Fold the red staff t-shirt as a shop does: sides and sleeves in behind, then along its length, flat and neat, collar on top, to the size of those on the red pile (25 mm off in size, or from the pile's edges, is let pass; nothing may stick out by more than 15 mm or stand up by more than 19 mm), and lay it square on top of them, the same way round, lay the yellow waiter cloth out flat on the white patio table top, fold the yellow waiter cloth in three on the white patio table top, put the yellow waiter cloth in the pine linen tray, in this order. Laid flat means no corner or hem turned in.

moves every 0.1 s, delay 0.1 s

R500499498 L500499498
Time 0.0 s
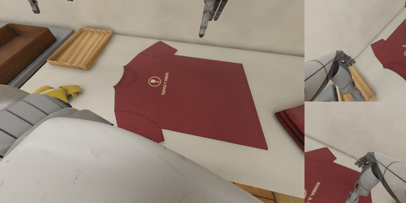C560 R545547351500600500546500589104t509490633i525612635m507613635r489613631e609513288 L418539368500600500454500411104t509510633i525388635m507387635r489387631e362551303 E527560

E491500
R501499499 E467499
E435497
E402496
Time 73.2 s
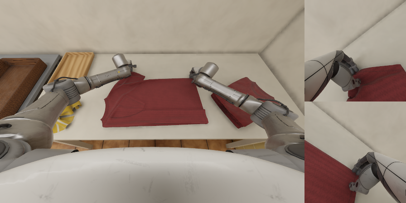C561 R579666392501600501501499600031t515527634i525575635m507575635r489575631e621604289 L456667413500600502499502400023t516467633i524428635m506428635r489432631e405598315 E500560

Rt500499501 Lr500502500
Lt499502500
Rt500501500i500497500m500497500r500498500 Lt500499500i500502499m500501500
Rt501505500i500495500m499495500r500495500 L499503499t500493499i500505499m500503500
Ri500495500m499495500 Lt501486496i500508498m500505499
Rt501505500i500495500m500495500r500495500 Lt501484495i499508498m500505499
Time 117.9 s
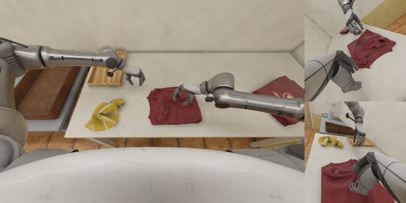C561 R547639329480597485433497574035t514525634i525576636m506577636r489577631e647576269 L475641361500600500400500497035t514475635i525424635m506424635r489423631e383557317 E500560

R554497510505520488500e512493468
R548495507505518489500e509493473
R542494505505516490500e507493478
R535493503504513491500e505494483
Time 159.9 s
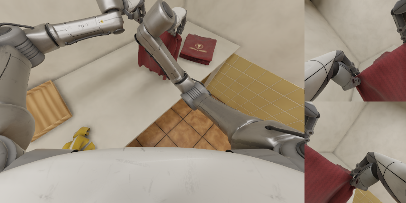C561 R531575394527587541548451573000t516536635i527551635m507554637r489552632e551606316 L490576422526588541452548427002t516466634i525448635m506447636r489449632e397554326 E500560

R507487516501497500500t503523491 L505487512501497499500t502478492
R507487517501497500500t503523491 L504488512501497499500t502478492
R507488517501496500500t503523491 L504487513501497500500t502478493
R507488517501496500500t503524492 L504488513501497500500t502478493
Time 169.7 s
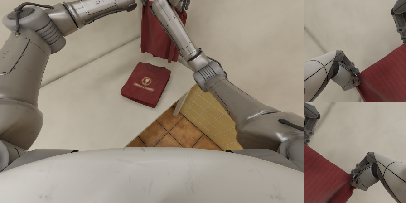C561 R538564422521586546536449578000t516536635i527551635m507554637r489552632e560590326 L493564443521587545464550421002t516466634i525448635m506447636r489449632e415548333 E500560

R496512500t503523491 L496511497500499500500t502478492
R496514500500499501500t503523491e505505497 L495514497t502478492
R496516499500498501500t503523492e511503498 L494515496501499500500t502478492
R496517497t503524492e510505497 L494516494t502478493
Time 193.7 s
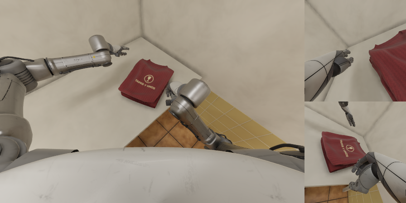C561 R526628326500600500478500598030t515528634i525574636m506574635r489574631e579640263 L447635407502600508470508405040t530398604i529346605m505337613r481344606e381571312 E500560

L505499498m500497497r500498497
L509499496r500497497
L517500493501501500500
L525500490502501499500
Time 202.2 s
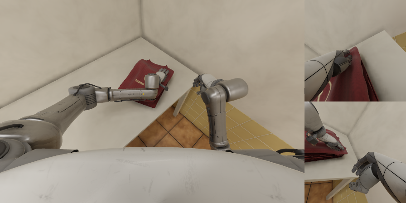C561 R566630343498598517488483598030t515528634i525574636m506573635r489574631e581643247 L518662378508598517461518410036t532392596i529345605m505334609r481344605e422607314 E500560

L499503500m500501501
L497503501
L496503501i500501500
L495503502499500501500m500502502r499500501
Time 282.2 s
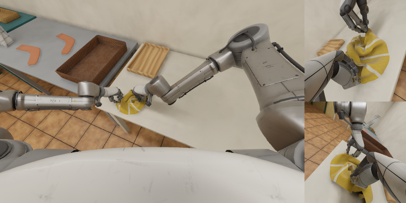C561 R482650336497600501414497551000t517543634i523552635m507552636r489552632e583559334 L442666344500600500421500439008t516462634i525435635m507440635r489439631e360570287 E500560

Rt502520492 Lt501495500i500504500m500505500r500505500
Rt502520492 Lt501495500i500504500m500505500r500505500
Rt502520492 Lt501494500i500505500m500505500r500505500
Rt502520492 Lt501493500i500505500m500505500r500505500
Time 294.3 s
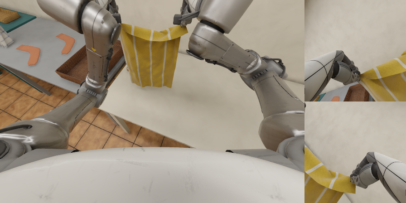C561 R531552368497584554495446584000t517543634i523552635m507551636r489552632e603575321 L466551369504584553494554416000t517456635i524443636m507448636r489449631e435602320 E500560

R505471507504501500500t502520492e503481504 L505471506504499500500t503476490
R504473506504501501500t502520492e503485503 L504474505504500500500t503476490
R503478504t502520492e501489503 L503479503t503476490
R502486502502500500500t502520492 L501486502502500499500t503476490
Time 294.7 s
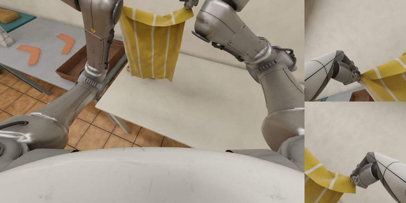C561 R533540372497581558497442581000t517543634i523552635m507551636r489552632e604568323 L469540372503582558495558418000t517456635i524443636m507448636r489449631e437593325 E500560

R501492501t502520492 L500492500t503476490
Rt502520492 L500496499t503476490
Rt502520492 Lt503476490
Rt502520492 Lt503476490
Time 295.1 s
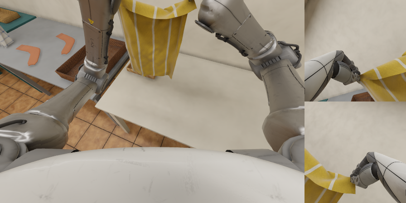C561 R534537373497581559497441581000t517543634i523552635m507551636r489552632e604567323 L469537373504581558495559419000t517456635i524443636m507448636r489449631e437591326 E500560

Rt502520492 Lt503476490
Rt502520492 Lt503476490
R499499498t502520492 Lt503476490
R498499498t502520492 L498500498t503476490
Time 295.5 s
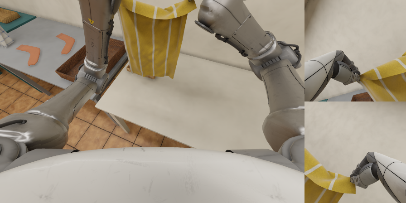C561 R534537373497581559497441581000t517543634i523552635m507551636r489552632e604567323 L469537373504581558495559419000t517456635i524443636m507448636r489449631e437592326 E500560

Rt502520492 L497500498t503476490
Rt502520492 Lt503476490
Rt502520492 Lt503476490
Rt502520492 Lt503476490
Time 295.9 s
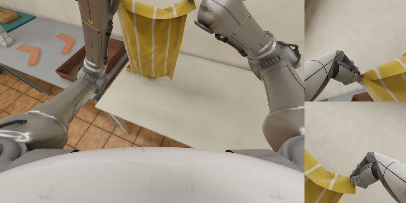C561 R534537372497581559497441581000t517543634i523552635m507551636r489552632e604567323 L469537373504581558495559419000t517456635i524443636m507448636r489449631e437592326 E500560

Rt502520492 Lt503476490
Rt502520492 Lt503476490
Rt502520492 Lt503476490
Rt502520492 Lt503476490
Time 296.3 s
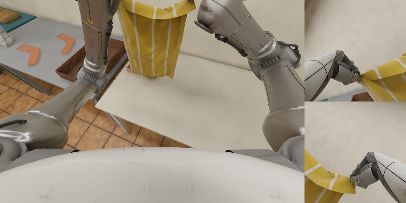C561 R534537372497581559497441581000t517543634i523552635m507551636r489552632e604567323 L469537373504581558495559419000t517456635i524443636m507448636r489449631e437592326 E500560

Rt502520492 Lt503476490 B500498492
Rt502520492 Lt503476490 B499494478
R502499498t502520492 Lt503476490 B498491462
Rt502520492 Lt503476490 B497487449
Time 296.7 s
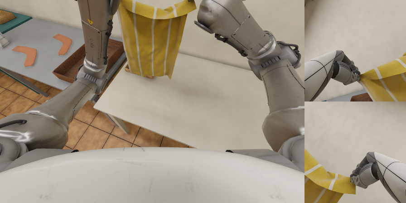C561 R534537372498581559497441581000t517543634i523552635m507551636r489552632e608566321 L469537373504581558495559419000t517456635i524443636m507448636r489449631e441592327 E500560

Rt502520492 Lt503476490 B497484438
Rt502520492 Lt503476490 B497483433
Rt502520492 Lt503476490 B497483433
Rt502520492 Lt503476490 B496484437
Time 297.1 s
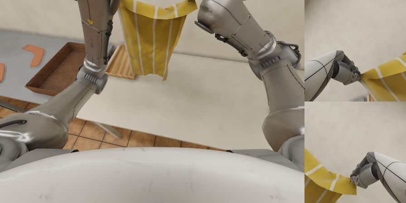C561 R533537372497581559497441581000t517543634i523552635m507551636r489552632e607566320 L469537373504581558495559419000t517456635i524443636m507448636r489449631e440592327 E500560

Rt502520492 Lt503476490 B497486445
Rt502520492 Lt503476490 B498489457
Rt502520492 L497499499500500500500t503476490 B499493472
Rt502520492 Lt503476490
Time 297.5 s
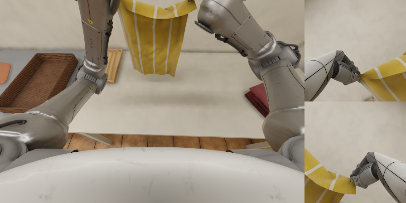C561 R533537372497581559497441581000t517543634i523552635m507551636r489552632e604567323 L468537373504581558495559419000t517456635i524443636m507447636r489449631e437592327 E500560

Rt502520492 Lt503476490
Rt502520492 Lt503476490
Rt502520492 Lt503476490
Rt502520492 Lt503476490
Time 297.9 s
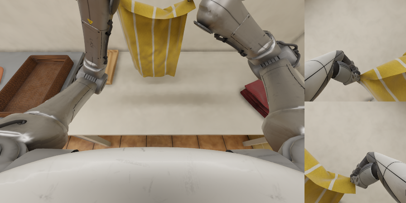C561 R533537372498581559497441581000t517543634i523552635m507551636r489552632e605567323 L469537373504581558495558419000t517456635i524443636m507447636r489449631e438592326 E500560

Rt502520492 Lt503476490
Rt502520492 Lt503476490
Rt502520492 Lt503476490
Rt502520492 Lt503476490
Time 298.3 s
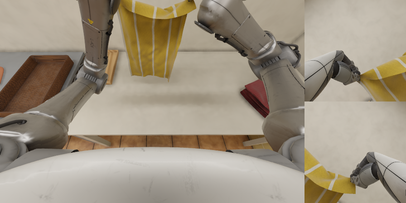C561 R533537372497581559497441581000t517543634i523552635m507551636r489552632e604567323 L469537373504581558495558419000t517456635i524443636m507447636r489449631e437592326 E500560

Rt502520492 Lt503476490
Rt502520492 Lt503476490
Rt502520492 Lt503476490
R500499501t502520492 L500499501t503476490
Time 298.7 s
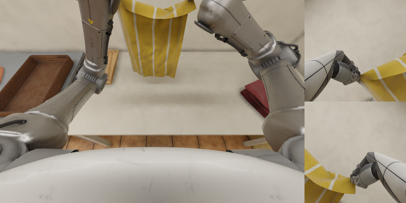C561 R534537372497581559497441581000t517543634i523552635m507551636r489552632e604567323 L469537373504581558495558419000t517456635i524443636m507447636r489449631e437592326 E500560

R499500505501500500500t502520492 L499500504501500500500t503476490
R499501512502500500500t502520492 L499502511502500500500t503476490
R499503519502499500500t502520492 L499503520503500500500t503476490
R500504526503499500500t502520492 L499504526503501500500t503476490
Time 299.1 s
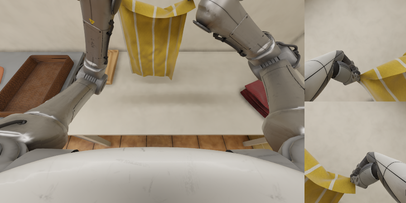C561 R533537377497580560497440580000t517543634i523552635m507551636r489552632e604568323 L469538377504580560495560420000t517456635i524443636m507447636r489449631e436593325 E500560

R500505531504499500500t502520492 L499505530504501499500t503476490
R500506533505499500500t502520492 L499506533505501499500t503476490
R500507533505500500500t502520492e501508497 L499507533505501500500t503476490
R500507532504500501500t502520492 L500507532505501500500t503476490
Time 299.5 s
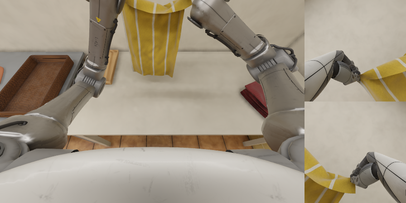C561 R534540391497577564495436577000t517543634i523552635m507551636r489552632e605571321 L469540392505577563494564423000t517456635i524443636m507447636r489449631e433596323 E500560

R500508532504499501500t502520492 L500508533505500499500t503476490
R500508533505499501500t502520492 L499509533504500499500t503476490
R499509533t502520492 L499509533504501499500t503476490
R499509533504500500500t502520492 L499509532504501500500t503476490
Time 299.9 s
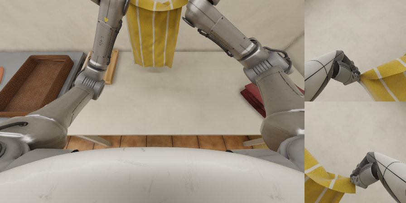C561 R534544406496574568496432573000t517543634i523552635m507551636r489552632e602574322 L469544407505574567494567426000t517456635i524443636m507447636r489449631e432598322 E500560

R499509533505500500500t502520492e493505502 L499509532504500500500t503476490
R499510532504499500500t502520492 L500509532504500499500t503476490
R500510531503499501500t502520492 L501510532504500499500t503476490
R500511531504500501500t502520492 L500511532504500499500t503476490
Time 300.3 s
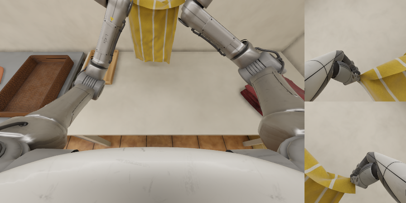C561 R534549421496571571495429570000t517543634i523552635m507551636r489552632e599576323 L469549422506571570494570429000t517456635i524443636m507448636r489449631e433598322 E500560

R500512532t502520492 L499512531504500500500t503476490
R499513532503500500500t502520492 L499513531504500500500t503476490e502496503
R499514531503500500500t502520492 L500514531504500499500t503476490
R500514530503500501500t502520492 L500514531t503476490
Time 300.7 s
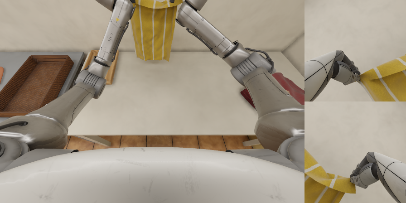C561 R534554436496568573496427568000t517543634i523552635m507551636r489552632e592578325 L469554436505568573495574432000t517456635i524443636m507448636r489449631e434596323 E500560

R500514530503500501500t502520492e480502506 L500514530503501500500t503476490
R500514528503500500500t502520492e480500506 L500513527503500500500t503476490
R499512524503500500500t502520492 L500512524t503476490
R499509517t502520492 L500509518502500499500t503476490
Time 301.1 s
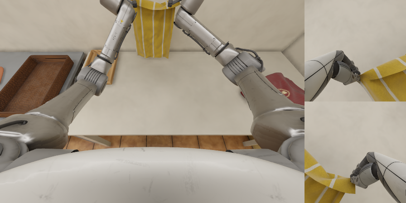C561 R535561449496566575496425566000t517543634i523552635m507551636r489552632e585578327 L469561450506566575495575435000t517456635i524443636m507448636r489449631e438592325 E500560

R500505511t502520492 L500506511t503476490
R499502504t502520492 L500501504t503476490
R500499500501500500500t502520492 L500498500501500500500t503476490
R500498498t502520492 Lt503476490
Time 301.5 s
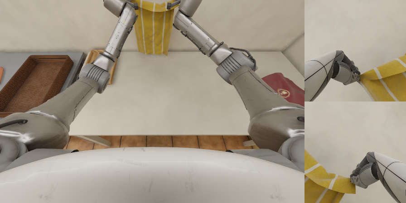C561 R535564454496565576496424565000t517543634i523552635m507551636r489552632e582578328 L469564454506565576495576435000t517456635i524443636m507448636r489449631e440591326 E500560

Rt502520492 Lt503476490
Rt502520492 Lt503476490
Rt502520492 Lt503476490
Rt502520492 Lt503476490
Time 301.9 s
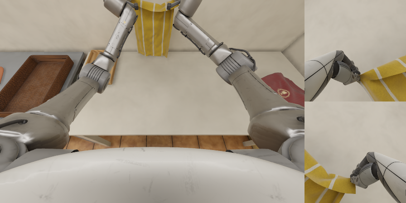C561 R535564454496565576496424564000t517543634i523552635m507551636r489552632e582579328 L469564455506564576495577436000t517456635i524443636m507448636r489449631e440591326 E500560

R500498498t502520492 Lt503476490
R501498498t502520492 L500498498t503476490
R501498499t502520492 Lt503476490
Rt502520492 Lt503476490
